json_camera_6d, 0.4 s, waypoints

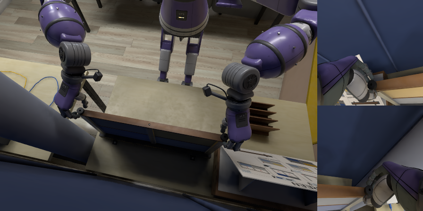R -288 16 653, 4 41 91, -63 71 -30, 27, tips 15 26 124, 24 68 125, 6 68 125, -10 42 61. L 223 104 592, 4 41 91, -19 -89 41, 28, tips 15 -26 124, 24 -68 125, 6 -69 125, -10 -42 61. Base. Camera 1657, -4 -42 -91
{"right": {"position": [-0.288, 0.016, 0.653], "rotation": [0.772, 0.567, -0.288, -0.635, 0.712, -0.300], "gripper": 0.027, "thumb": [0.015, 0.026, 0.124], "index": [0.024, 0.068, 0.125], "middle": [0.006, 0.068, 0.125], "ring": [-0.010, 0.042, 0.061]}, "left": {"position": [0.223, 0.104, 0.592], "rotation": [-0.980, 0.192, -0.046, -0.194, -0.891, 0.411], "gripper": 0.028, "thumb": [0.015, -0.026, 0.124], "index": [0.024, -0.068, 0.125], "middle": [0.006, -0.069, 0.125], "ring": [-0.010, -0.042, 0.061]}, "base": [0.000, 0.000, 0.000]}

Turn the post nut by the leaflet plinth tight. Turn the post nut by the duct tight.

{"right": {"position": [-0.289, 0.016, 0.654], "rotation": [0.999, -0.040, -0.023, 0.027, 0.909, -0.415], "gripper": 0.028, "thumb": [0.015, 0.026, 0.124], "index": [0.024, 0.068, 0.125], "middle": [0.006, 0.068, 0.125], "ring": [-0.010, 0.040, 0.065]}, "left": {"position": [0.221, 0.105, 0.593], "rotation": [-0.552, 0.767, -0.328, -0.833, -0.490, 0.256], "gripper": 0.028, "thumb": [0.015, -0.026, 0.124], "index": [0.024, -0.068, 0.125], "middle": [0.006, -0.068, 0.125], "ring": [-0.010, -0.041, 0.066]}, "base": [0.000, 0.000, 0.000]}
